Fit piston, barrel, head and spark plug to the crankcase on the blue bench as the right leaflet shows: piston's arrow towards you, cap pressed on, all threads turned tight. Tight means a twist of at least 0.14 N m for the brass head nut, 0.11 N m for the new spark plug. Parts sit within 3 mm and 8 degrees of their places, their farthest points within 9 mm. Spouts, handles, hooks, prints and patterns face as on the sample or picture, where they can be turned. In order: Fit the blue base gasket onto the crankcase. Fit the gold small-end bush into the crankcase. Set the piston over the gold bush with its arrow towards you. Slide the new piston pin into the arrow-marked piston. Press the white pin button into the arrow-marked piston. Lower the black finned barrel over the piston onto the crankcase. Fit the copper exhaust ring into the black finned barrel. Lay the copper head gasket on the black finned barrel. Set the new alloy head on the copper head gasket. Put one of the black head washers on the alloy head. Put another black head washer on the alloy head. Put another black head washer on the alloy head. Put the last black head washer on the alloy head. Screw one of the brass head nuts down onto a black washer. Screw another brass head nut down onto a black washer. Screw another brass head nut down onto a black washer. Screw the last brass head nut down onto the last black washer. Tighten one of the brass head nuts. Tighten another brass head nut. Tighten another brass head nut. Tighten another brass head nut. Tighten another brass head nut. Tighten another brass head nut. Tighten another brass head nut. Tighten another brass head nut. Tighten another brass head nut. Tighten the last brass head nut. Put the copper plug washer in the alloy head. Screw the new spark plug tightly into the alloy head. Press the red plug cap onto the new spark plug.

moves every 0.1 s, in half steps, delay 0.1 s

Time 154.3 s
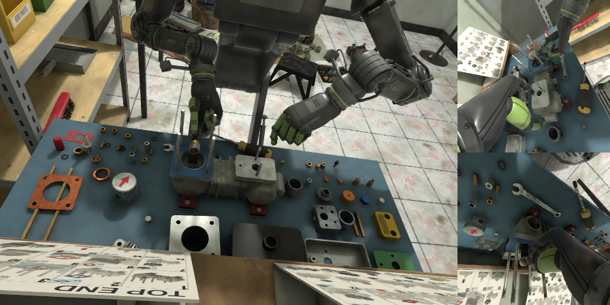C547 R499629378491506401537593502001t515539625i523556627m506554625r490540565l479539558e453623480 L555620374500600500595500531039t515490624i515416625m507457574r490460566l479461560e638597417

R496498491504504507500t501511496i499492497m500495498r500500497l501501497
R496498491504504507500t500505498i500496499m500497499r500500497
R496496493503502506500t500501500i500498500m500500501r500500497l501501498
R499496494503502504500m500501500l500500498
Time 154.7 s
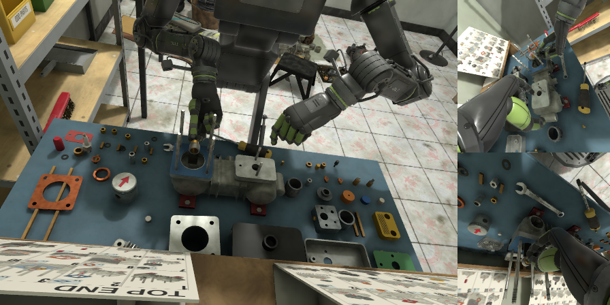C547 R498629376489508401533594504000t515543623i524551625m506552624r490540562l479540556e455625477 L556620373500600500595500531039t515490624i515416625m507457574r490460566l479461560e638597417

R500498498i499498499m500499500r499501498l500500498
R498498500500500502500t500503499i499497499l500500499
Rr500501500
Rm500499499l500500501
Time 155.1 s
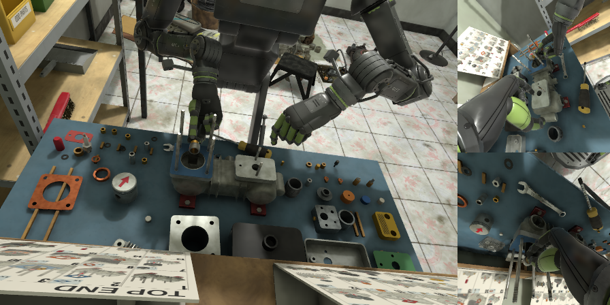C547 R498629375488509401530595505000t515542624i524551626m506552625r490541560l479540554e456625475 L556620373500600500595500531039t515490624i515416625m507457574r490460566l479461560e638597417

R500498502
hold
R500498498515500503500e520510476
R501494494543498510500
R503490493556494513500e551518386
